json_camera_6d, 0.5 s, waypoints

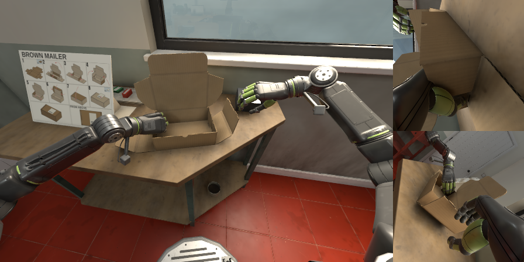R 191 -82 529, -44 42 79, -90 -24 -37, 37, tips 15 20 124, 21 73 126, 4 73 125, -12 74 122, -27 78 109. L -158 -18 598, -9 -9 99, -99 9 -8, 0, tips 15 -39 123, 21 -51 126, 3 -50 123, -12 -48 121, -27 -52 108. Base. Head -5 44. Camera 422, 0 -72 -69
{"right": {"position": [0.191, -0.082, 0.529], "rotation": [-0.035, 0.875, -0.483, -0.896, -0.242, -0.373], "gripper": 0.037, "thumb": [0.015, 0.020, 0.124], "index": [0.021, 0.073, 0.126], "middle": [0.004, 0.073, 0.125], "ring": [-0.012, 0.074, 0.122], "little": [-0.027, 0.078, 0.109]}, "left": {"position": [-0.158, -0.018, 0.598], "rotation": [0.080, 0.992, 0.100, -0.993, 0.088, -0.081], "gripper": 0.000, "thumb": [0.015, -0.039, 0.123], "index": [0.021, -0.051, 0.126], "middle": [0.003, -0.050, 0.123], "ring": [-0.012, -0.048, 0.121], "little": [-0.027, -0.052, 0.108]}, "base": [0.000, 0.000, 0.000], "head": [-0.092, 0.764]}

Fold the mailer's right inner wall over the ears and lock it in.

{"right": {"position": [0.137, -0.055, 0.547], "rotation": [-0.035, 0.877, -0.479, -0.874, -0.259, -0.410], "gripper": 0.038, "thumb": [0.015, 0.020, 0.124], "index": [0.021, 0.073, 0.126], "middle": [0.004, 0.074, 0.125], "ring": [-0.012, 0.074, 0.122], "little": [-0.027, 0.076, 0.109]}, "left": {"position": [-0.157, -0.010, 0.604], "rotation": [0.078, 0.989, 0.123, -0.993, 0.088, -0.077], "gripper": 0.000, "thumb": [0.020, -0.076, 0.102], "index": [0.019, -0.027, 0.113], "middle": [0.005, -0.043, 0.119], "ring": [-0.011, -0.043, 0.119], "little": [-0.027, -0.052, 0.108]}, "base": [0.000, 0.000, 0.000], "head": [-0.092, 0.764]}
